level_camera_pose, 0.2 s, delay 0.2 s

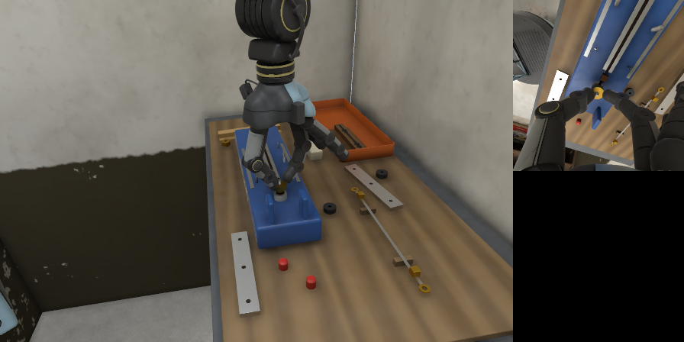R 19 338 560, 0 100 0, 85 0 53, 12, tips 0 -18 176, 30 124 157, 0 17 178, -30 125 157. Camera 455, -4 50 86, 100 7 0
R505584390500600500585500553012t500500500i500500500m500500500r500500500

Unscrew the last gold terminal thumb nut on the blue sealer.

R504585390500600500516500599014t500499501m500499500
